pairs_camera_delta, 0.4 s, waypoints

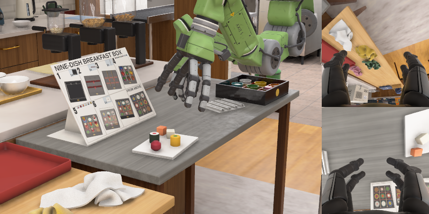R 90 -45 1995, 0 96 29, -63 23 -75, 53, tips 18 -34 147, 18 34 147, -18 34 146, -18 -34 147. L 43 -26 1221, -33 94 11, 43 25 -87, 126, tips 18 74 147, 18 -74 147, -18 -74 147, -18 74 147. Base. Camera 642, 0 -96 -28

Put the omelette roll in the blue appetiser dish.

R: position x=-5 y=+32 z=-107 rotation rx=-0.5 ry=-26.2 rz=-7.9 grip=-1 thumb thumb_x=+0 thumb_y=+0 thumb_z=+0 index index_x=+0 index_y=+0 index_z=+0 middle middle_x=+0 middle_y=+0 middle_z=+0 ring ring_x=+0 ring_y=+0 ring_z=+0 | L: position x=+0 y=+0 z=+0 rotation rx=+0.0 ry=+0.0 rz=+0.0 | base forward=+0 left=+0 turn_left=+0.0
